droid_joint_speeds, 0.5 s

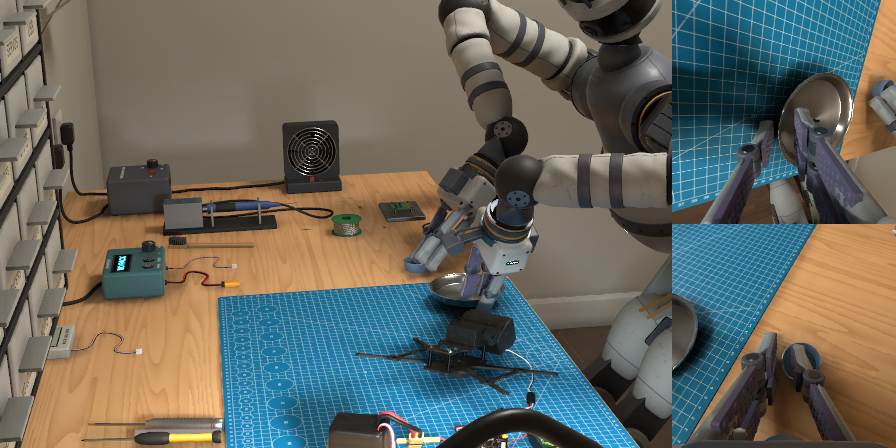R joints 149 -7 58 115 54 55 -62, 424 107 31, 64 28 -72, 41 -91 0, 14. L joints 154 83 50 110 -61 -69 -151, 382 301 33, 9 -50 -86, 15 -85 51, 20. Torso joints 348. Camera 752 1753 623, -11 -95 -31, -99 12 -3

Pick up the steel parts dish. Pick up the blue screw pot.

[-0.01, -0.01, 0.00, 0.00, -0.01, 0.00, 0.01, 1.00, 0.00, 0.00, 0.00, 0.00, 0.00, 0.01, 0.00, 1.00, 0.000]
